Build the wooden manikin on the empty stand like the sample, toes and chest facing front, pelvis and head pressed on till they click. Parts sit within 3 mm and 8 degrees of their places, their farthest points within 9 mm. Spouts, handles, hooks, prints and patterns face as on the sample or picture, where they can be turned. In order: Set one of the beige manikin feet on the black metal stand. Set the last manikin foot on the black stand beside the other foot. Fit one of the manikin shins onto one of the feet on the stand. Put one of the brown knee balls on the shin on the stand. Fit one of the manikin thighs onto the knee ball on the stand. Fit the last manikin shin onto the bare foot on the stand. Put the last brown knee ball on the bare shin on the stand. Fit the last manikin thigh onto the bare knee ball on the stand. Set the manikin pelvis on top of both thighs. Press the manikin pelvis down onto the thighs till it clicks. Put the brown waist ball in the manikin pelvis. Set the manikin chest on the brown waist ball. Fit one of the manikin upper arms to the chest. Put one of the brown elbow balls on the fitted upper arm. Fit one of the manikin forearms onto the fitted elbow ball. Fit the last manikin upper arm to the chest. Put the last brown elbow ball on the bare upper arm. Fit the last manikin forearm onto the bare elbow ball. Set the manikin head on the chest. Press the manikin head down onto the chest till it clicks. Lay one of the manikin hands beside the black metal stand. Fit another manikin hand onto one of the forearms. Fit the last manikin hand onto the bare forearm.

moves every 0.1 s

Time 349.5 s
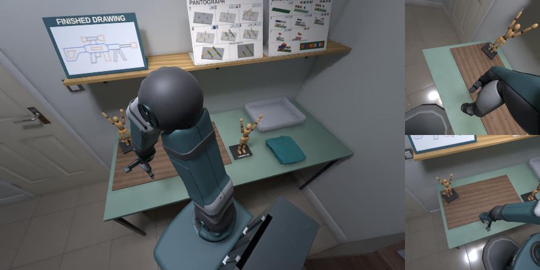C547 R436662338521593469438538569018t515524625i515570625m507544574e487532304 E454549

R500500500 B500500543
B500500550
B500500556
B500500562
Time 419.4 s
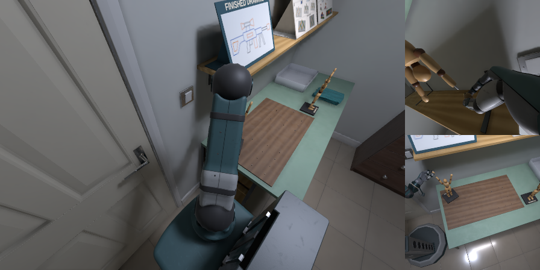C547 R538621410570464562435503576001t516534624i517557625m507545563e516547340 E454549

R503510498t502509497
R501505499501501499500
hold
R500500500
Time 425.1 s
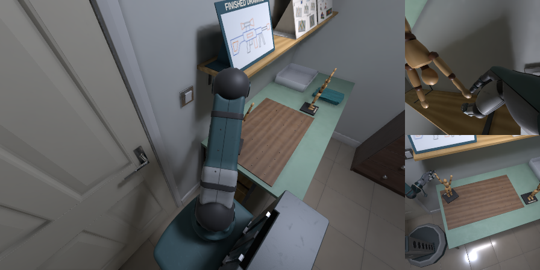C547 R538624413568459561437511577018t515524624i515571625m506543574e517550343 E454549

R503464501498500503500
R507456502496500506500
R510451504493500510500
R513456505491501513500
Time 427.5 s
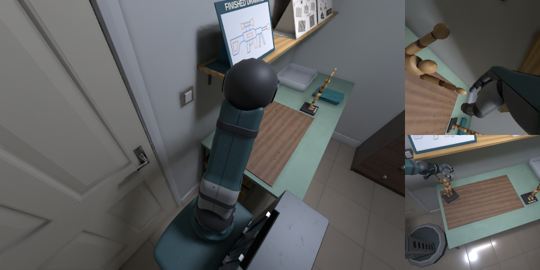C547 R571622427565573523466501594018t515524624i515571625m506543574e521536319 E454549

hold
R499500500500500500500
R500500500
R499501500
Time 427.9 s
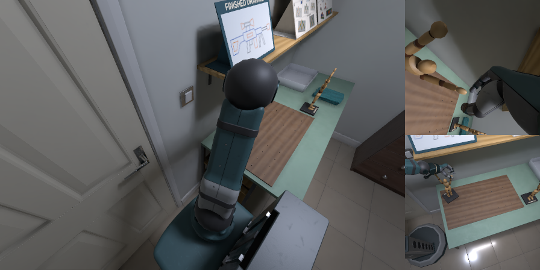C547 R572623427563574521467501595018t515524624i515571625m506543574e521536320 E454549

R495504498500499500500
R490508497500498500500
R488509496
R490508496500498500500
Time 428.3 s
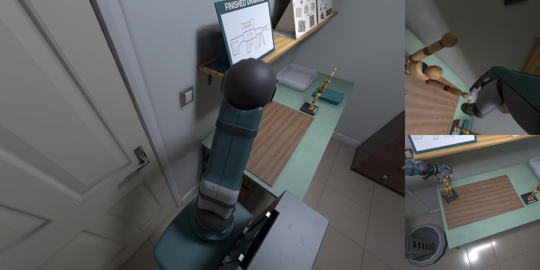C547 R568626426563574522465501594018t515524624i515571625m506543574e520536319 E454549

R494504498
hold
R499500500
hold
Rt500504500i500496500
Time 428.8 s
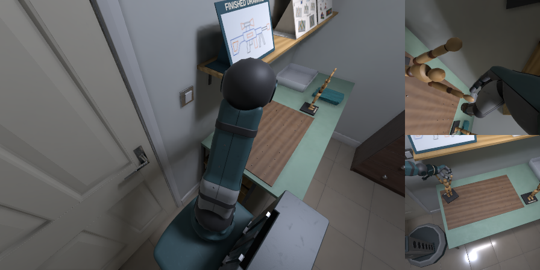C547 R567627425563574523465501594018t515524624i515570625m506543574e520536319 E454549

hold
Rt500504500
Rt500503500i500496500
Rt500503500
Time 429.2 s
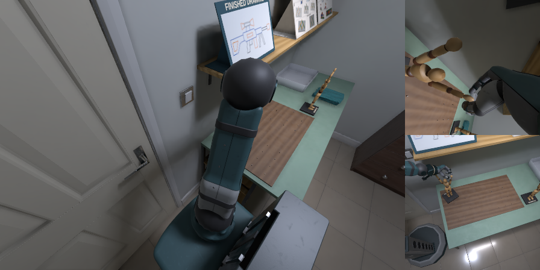C547 R567627426563574523465501594011t515529624i516566625m506543574e520536319 E454549

Rt500503500i500496500
Rt500503500i500496500
Rt500503500i500496500
Rt500503500i500496500
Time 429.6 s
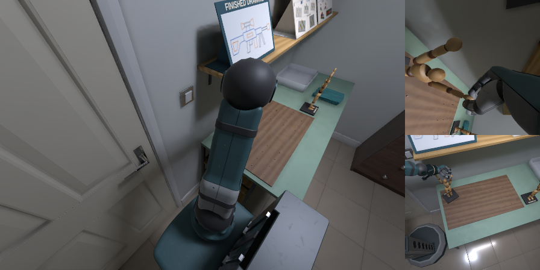C547 R567627426563574523465501594005t515532624i516561625m506543574e520536319 E454549

R500500501499500500500t500503500i500496500
Rt499503500i500496500
R499500501499499500500t499501500i500495500
R499500501t500502499i500497499
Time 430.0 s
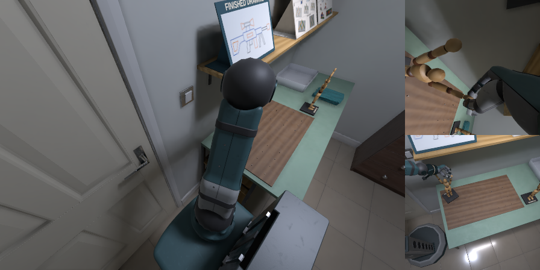C547 R567627426563575522464502593002t515534624i516559626m506543574e520536320 E454549

Rt501507498i501494497m500500498
Rt502511496i502492496m500500497
Rt501510497m500500497
Ri501492497m500500497
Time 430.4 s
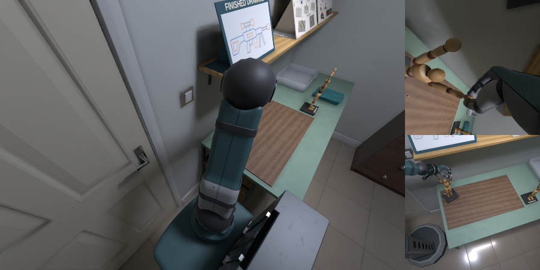C547 R567627426563575522464503593000t515535624i517558625m506544572e520536320 E454549

Rt501506498i501493498
Rt500502499i500498499m500500501
Rt500499500i500501500
Rt500497500i500503500
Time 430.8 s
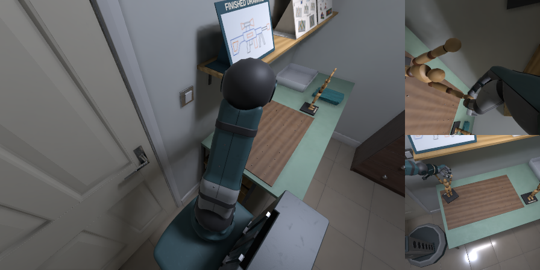C547 R567627426563575522464503593002t515534624i516559625m506544572e520536320 E454549

Rt500495500i500505500
Rt500490500i499510500m500500501
Rt500492501m500500502
hold
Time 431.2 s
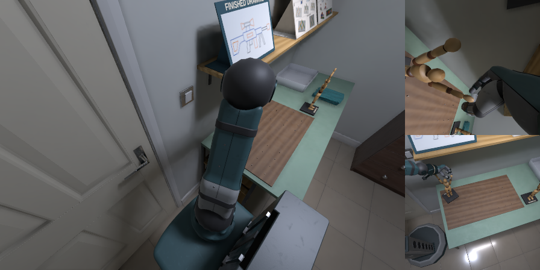C547 R567627426563575522464503593015t515526624i516567625m506544573e520536320 E454549

hold
hold
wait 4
R493500492500499500500t500488500i500512501
R487499483t500485500i500515501
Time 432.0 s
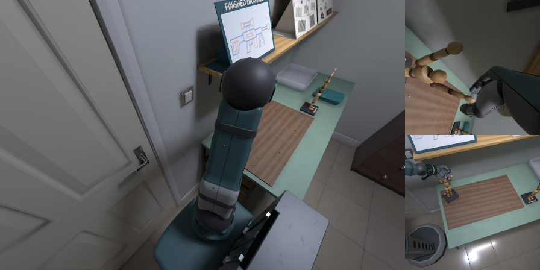C547 R565627424563574523463503593026t515518625i515576626m506544574e519535318 E454549

R483498477501499501500
R484498477501501503500
R491501483502505507500
R499503490503509510500
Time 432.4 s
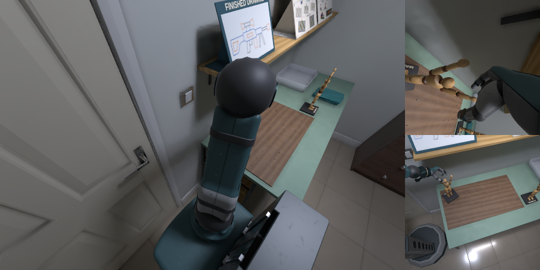C547 R560626416559578522468498595039t515509625i515584626m506544574e516532311 E454549

R503504493503512513500
R503504493504513514500
R503504492504513514500
R503504492504513513500
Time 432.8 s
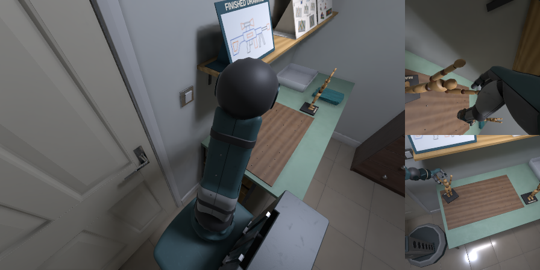C547 R560629412546587517488488598040t515509625i515584626m506544574e517532310 E454549

R504505492505514513500
R504505492505514513500
R504505493505514513500
R504505494504513513500
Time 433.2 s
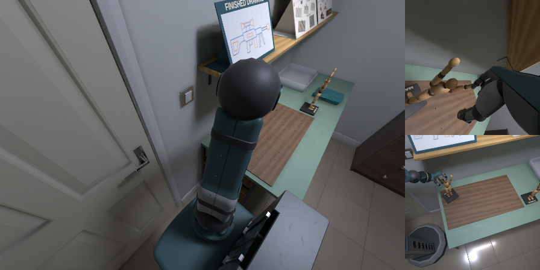C547 R561631409531594516511480597040t515509625i515584626m506544574e517532309 E454549

R505506495504513513500
R506506496505514513500
R507506497505514513500
R507507498505514512500
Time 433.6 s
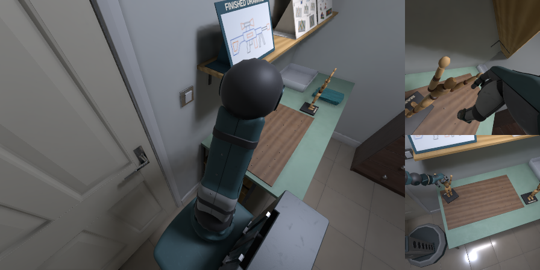C547 R563634408516597517534478591040t515509625i515584626m506544574e518532310 E454549

R508508499505514512500
R508509500505514512500
R508509502506514512500
R509509504506514512500
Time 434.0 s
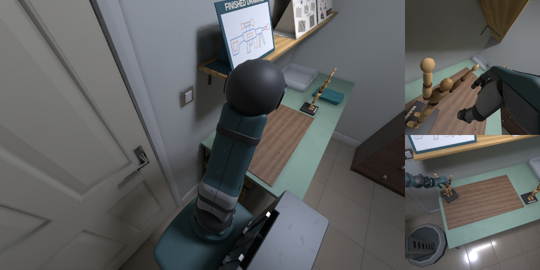C547 R566638409502597524556479580040t515509625i515584626m506544574e521533313 E454549

R510510505505514512500
R511510506505514512500
R511511506506514512500
R510511506506514512500
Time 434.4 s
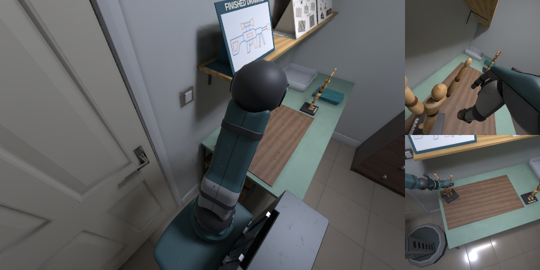C547 R569642412490594533574486565040t515509625i515584626m506544574e525536318 E454549

R511510506506514512500
R511511506506514512500
R510511506506513511500
R509510505505512510500
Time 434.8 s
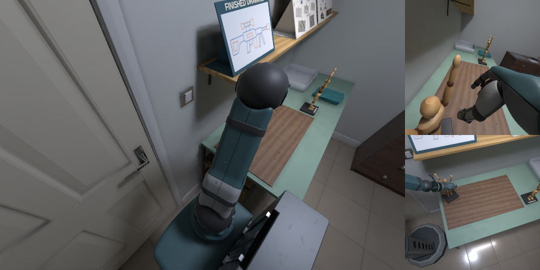C547 R573646414482589542586494550040t515509625i515584626m506544574e528539322 E454549

R507508504504509508500
R505505503503507506500
R503502501
hold
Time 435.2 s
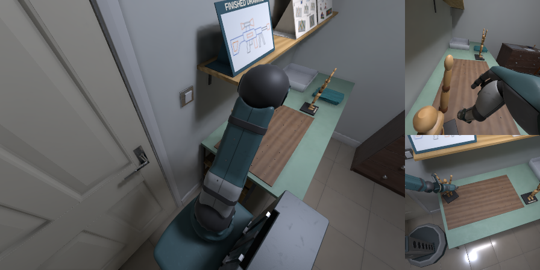C547 R575648416478585548591500541040t515509625i515584626m506544574e530541325 E454549

hold
hold
R498505506501499500500
R495509511
R495509511500498500500
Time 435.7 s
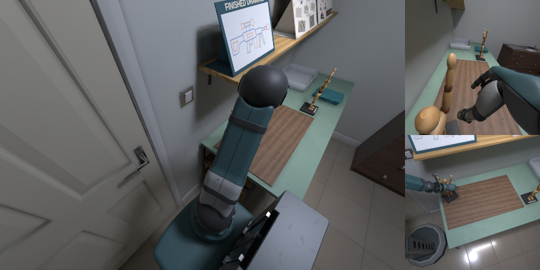C547 R574650418478585548591500542040t515509625i515584626m506544574e531542327 E454549

R496506508
R496503507500499500500
R496502508500499500500
R498501509500499500500
